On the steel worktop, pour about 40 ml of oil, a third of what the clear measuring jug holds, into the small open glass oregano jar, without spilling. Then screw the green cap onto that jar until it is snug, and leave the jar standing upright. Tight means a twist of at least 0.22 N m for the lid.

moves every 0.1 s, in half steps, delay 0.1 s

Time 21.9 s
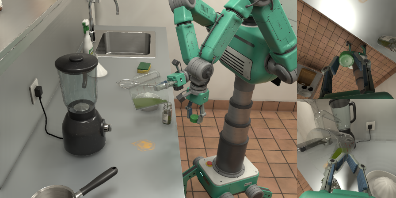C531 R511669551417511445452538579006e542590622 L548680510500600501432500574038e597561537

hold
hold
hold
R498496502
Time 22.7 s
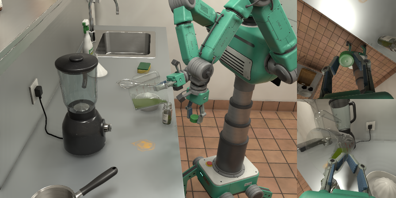C531 R511669551417511445452538579006e541590622 L548680510500600501432500574038e597561537

R502494502500500504500
hold
hold
R502496504498500502500
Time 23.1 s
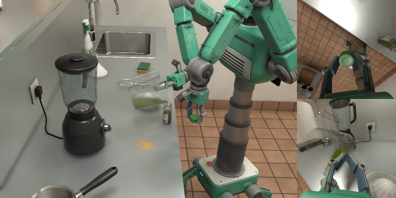C531 R511669551417510445452537579006e542590622 L548680510500600501432500574038e597561537

hold
hold
hold
hold
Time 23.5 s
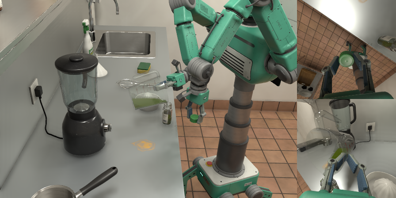C531 R511669551417509445451537579006e542590621 L548680510500600501432500574038e597561537

R502496502498500498500
R500498502501500492500
R496500502501500486500
R492500501502500480500e481494528
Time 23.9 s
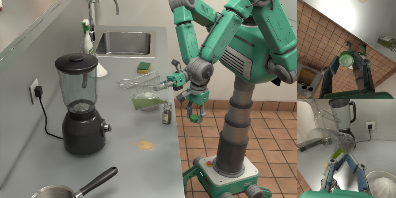C531 R511669551418514445453538580006e541589623 L548680510500600501432500574038e597561537

R492500501502500480500e479492532
R494498501502500480500e483492528
R496498502502500482500
R496494502501500486500
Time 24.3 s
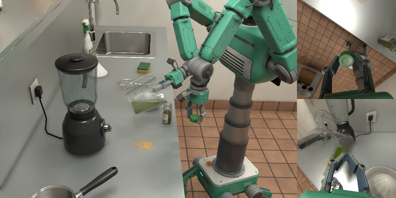C531 R509670550421528446459543581006e538587630 L548680510500600501432500574038e596561537

R498494502501500488500
R500494502501500492500
R500496502500500496500
hold
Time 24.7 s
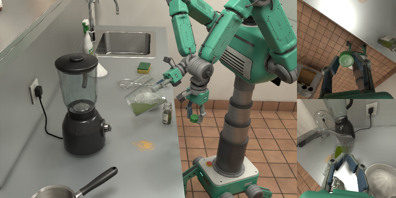C531 R508670550423535446463544582006e537585632 L548680510500600501432500574038e596561537

hold
hold
hold
R502490504498500500500
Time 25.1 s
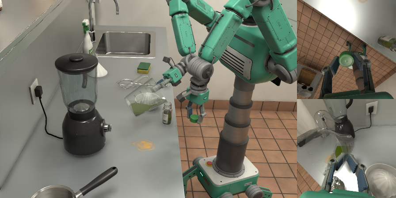C531 R508670550423536446463544582006e537585632 L548680510500600501432500574038e596561537

R502482504498500498500
R495470506501502494500
R487462509501504488500
R472458517500508482500e495474546
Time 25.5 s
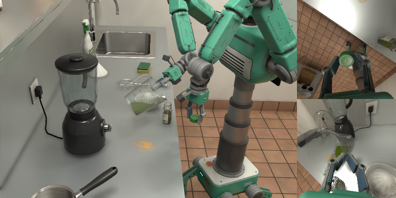C531 R506666551425541448467545583006e538581636 L548680510500600501432500574038e596561537

R459456526500512476500e493476554
R448458533501516472500e495476554
R442458534499520470500e497478550
R440462536499520468500e496486544
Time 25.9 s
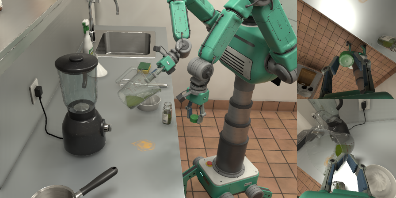C531 R496658556430556457486549586006e538575647 L548680510500600501432500574038e596561537

R440462538499520468500e494492540
R438462538499522470500e486502537
R440464538497522472500e477514534
R442470536497524474500e469524529
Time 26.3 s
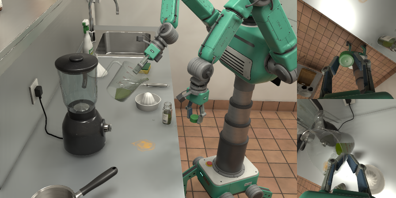C531 R483651564439572467511549586006e535575656 L548680510500600501432500574038e597561537

R442472536494528475500e470528521
R442474536492530477500e473528511
R442474536492532479500
R444476535492532479500
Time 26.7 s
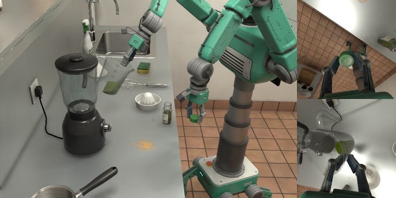C531 R470646571448582476538548579006e530580660 L548680510500600501432500574038e597561537

R444478533492532481500
R444482533490532483500
R446488533489534485500
R450498533491536487500
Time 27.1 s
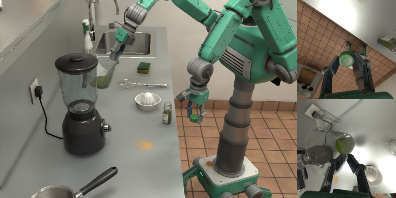C531 R458644578455588482562545564006e527585660 L548680510500600501432500574038e597561537

R452506533493536491500
R453510531493538493500 L502498500
R455512532491538493500
R455514532491538493500
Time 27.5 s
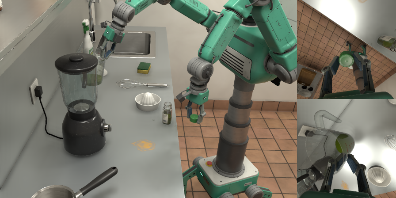C531 R449646583458590489579542545006e524590656 L548680510500600500432500574038e597561537

R457518532492538495500
R459522532492538497500e479546472
R463528532494538497500e481548474
R467534533496538500500e481546470
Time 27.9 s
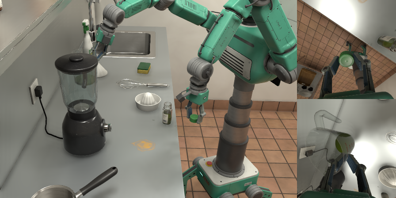C531 R439651590460592495590540519006e521598652 L548680510500600501432500574038e597561537

R469538531496540502500e485544468
R471542531498540502500e485552466
R473542533498538502500e486560462
R475544532498536502500e490566461 Le490500499
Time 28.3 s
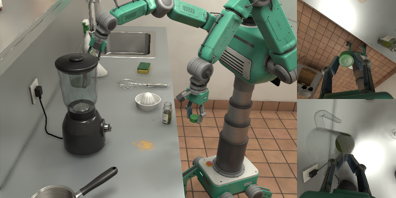C531 R431661597461592506591539489006e519606647 L548680510500600501432500574038e597561537

R477546528498534502500
R482540522498526502500
R490542515498518502500
R497532510
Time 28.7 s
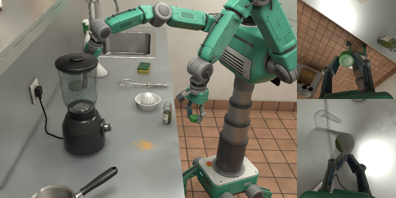C531 R426671601463592511588538471006e517616643 L548680510500600500432500574038e597561537

R504522504
R506510503502500500500
R508504503
hold
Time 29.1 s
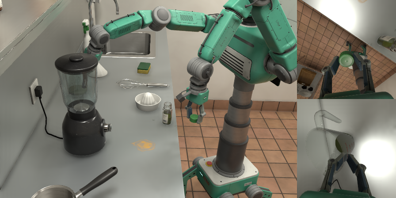C531 R425675602464592513587538469006e517619642 L548680510500600500432500574038e597561537

R506498503502500500540
R506496503500500500540
R506496501500500500540
R506494503500500502540
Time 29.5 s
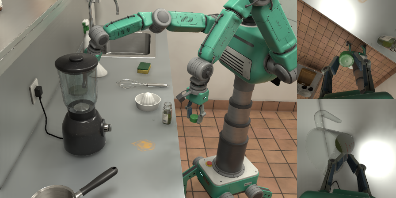C531 R425676602464593513587538469008e517620641 L548680510500600501432500574038e597561537

R506498503500500500535
hold
hold
R508496503
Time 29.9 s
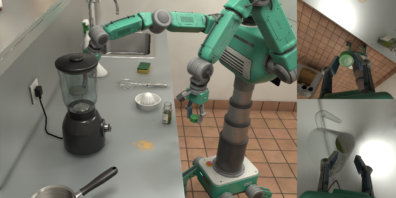C531 R425676602464593513587538469048e517621641 L548680510500600501432500574038e597561537

hold
hold
hold
hold
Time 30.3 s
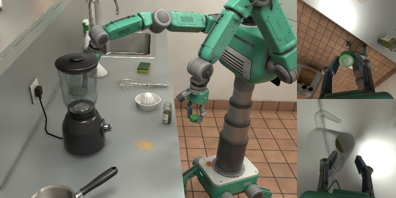C531 R425676602464592513587538469050e517620641 L548680510500600501432500574038e597561537

hold
R508498503
R512498503
hold
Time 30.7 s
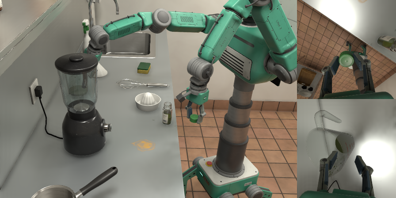C531 R426676602464593513587538469050e517620642 L548680510500600501432500574038e597561537

hold
hold
R508490501
R512482499
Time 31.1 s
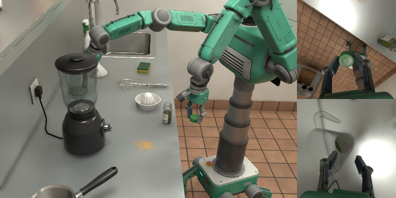C531 R426676602464593513587538469050e517619642 L548680510500600501432500574038e597561537

R516470498
R522460496498502502500
R531452491494508501500
R539448488488516503500
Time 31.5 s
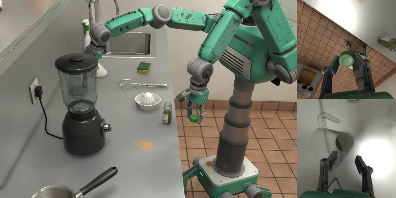C531 R430669600464592512586538467050e518610645 L548680510500600501432500574038e597561537

R550446483480524502500
R557446478474530503500
R561452472466538503500e514444540
R565460468460544502500
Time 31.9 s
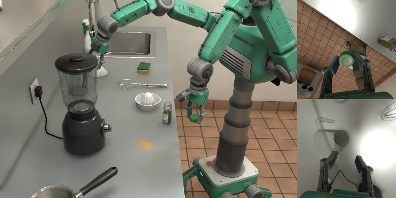C531 R440658595463593503575532443050e521596653 L548680510500600501432500574038e597561537

R567466469456550500500
R568470467454552497520
R570472467452552495500
R567476469450550493500
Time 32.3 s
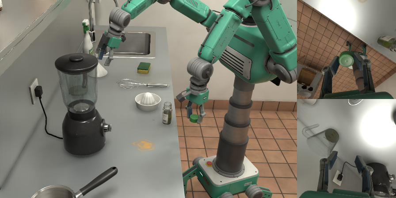C531 R452653589462592488553511416050e527583661 L548680510500600501432500574038e596561537

R567482469451550489500e524464524
R568486467451550487500e524468517
R568490467453550485500e527468509
R567494469452548481500e532466501
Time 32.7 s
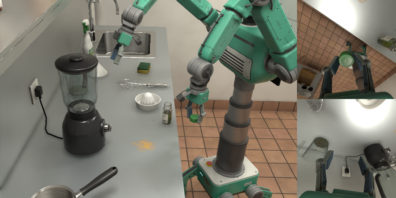C531 R466650582460587471519476405070e534574665 L548680510500600501432500574038e596561537

R567500469452548479500e535466491
R565506468452546477500
R568512467452546475500
R568516467452544473500
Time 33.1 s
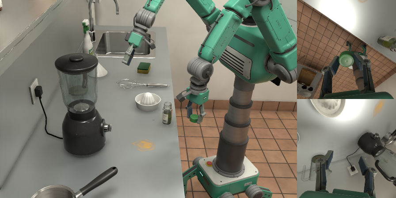C531 R479651576460580455482445418070e544566661 L548680510500600501432500574038e596561537

R568522467453544471500
R565528468453542469500
R565534470453540467500
R563536470451538467500
